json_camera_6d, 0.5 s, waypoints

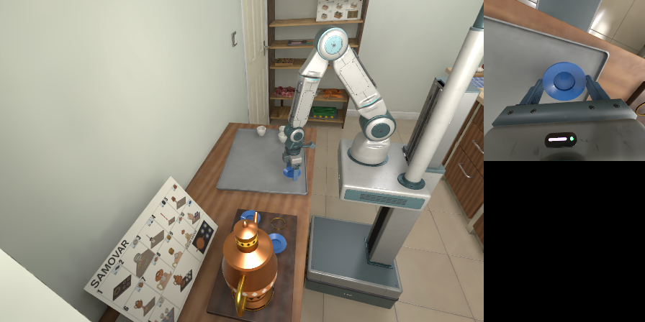R 240 53 1145, 9 79 61, 16 59 -79, 81. Camera 827, -8 -79 -61
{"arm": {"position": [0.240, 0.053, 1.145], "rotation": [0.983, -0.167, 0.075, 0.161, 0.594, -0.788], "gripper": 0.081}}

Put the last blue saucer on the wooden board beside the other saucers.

{"arm": {"position": [0.168, 0.160, 0.987], "rotation": [0.938, -0.268, 0.220, 0.337, 0.556, -0.759], "gripper": 0.071}}
